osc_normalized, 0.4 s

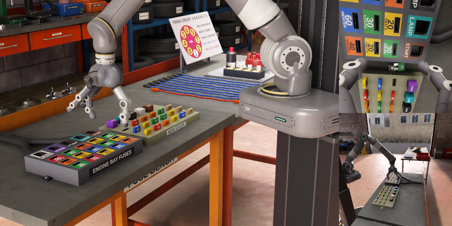R 409 -419 78, 2 -3 -100, 42 -91 4, 99, tips 0 -68 176, 30 124 157, 0 55 178, -30 123 159. Base. Camera 1146 989 563, -55 -79 -29, -82 58 -2

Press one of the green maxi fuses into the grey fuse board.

[-0.108, -0.168, -0.018, 0.020, 0.018, 0.023, 0.11, 0.000, 0.065, 0.001, 0.000, 0.000, 0.000, 0.000, -0.096, -0.111, 0.000, 0.000, 0.000, 0.000, 0.000, 0.000]
